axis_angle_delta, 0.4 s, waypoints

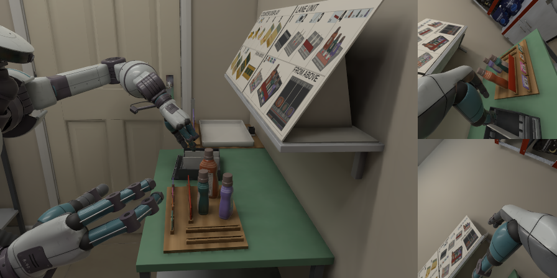R 543 -509 292, 71 68 17, 60 -71 36, 119, tips 21 -14 152, 30 130 154, 6 130 155. L 719 35 144, 41 2 -91, -42 89 -17, 24, tips 22 -24 154, 23 -83 155, 9 -54 93. Camera 602 -949 548, 18 92 -36, 98 -18 2

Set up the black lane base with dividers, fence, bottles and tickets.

right position: 0.0 0.0 -0.1
left position: -2.1 -4.3 1.0; rotation: -0.26 0.13 0.96 18.6; gripper: 0.7; thumb: 0.0 -1.4 0.0; index: 0.1 0.7 0.0; middle: 0.0 0.0 0.0
